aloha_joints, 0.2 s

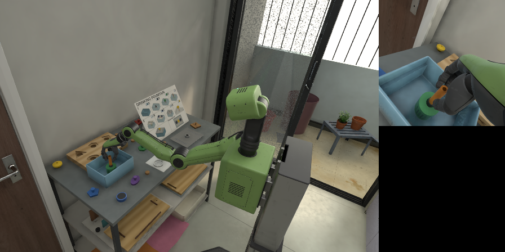R joints 57 -14 58 -75 -3, 733 12 950, 4 11 -99, 97 24 7, 22, tips 16 29 124, 24 66 125, 6 66 125, -10 42 60. Torso joints 655. Base. Camera -29 709 1791, 35 -77 -53, -89 -45 7
[0.988, -0.239, 1.016, -1.310, -0.058, 0.23, 0.016, 0.029, 0.124, 0.024, 0.066, 0.125, 0.006, 0.066, 0.125, -0.010, 0.042, 0.060, 0.655, 0.000, 0.000, 0.000]

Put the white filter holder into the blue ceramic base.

[0.989, -0.239, 1.017, -1.311, -0.058, 0.25, 0.015, 0.028, 0.124, 0.024, 0.067, 0.125, 0.006, 0.066, 0.125, -0.010, 0.040, 0.065, 0.655, 0.000, 0.000, 0.000]
